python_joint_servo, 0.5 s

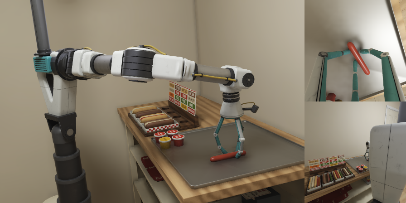R joints 73 100 -88 78 -84 75 -24, 325 -698 21, 0 0 -100, -100 -2 0, 39, tips 0 -26 199, 23 13 199, -22 12 199. Torso joints 387. Base. Camera -625 -1296 504, 67 71 -23, 71 -70 -10
arm.servo_j([1.275, 1.744, -1.542, 1.355, -1.462, 1.300, -0.417])
arm.gripper.move(0.039)
arm.move_thumb(0.000, -0.026, 0.199)
arm.move_index(0.023, 0.013, 0.199)
arm.move_middle(-0.022, 0.012, 0.199)
torso.move(0.387)
base.move(0.000, 0.000, 0.000)

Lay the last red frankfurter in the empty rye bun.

arm.servo_j([1.273, 1.745, -1.545, 1.357, -1.461, 1.295, -0.416])
arm.gripper.move(0.025)
arm.move_thumb(0.000, -0.017, 0.199)
arm.move_index(0.014, 0.008, 0.199)
arm.move_middle(-0.018, 0.010, 0.199)
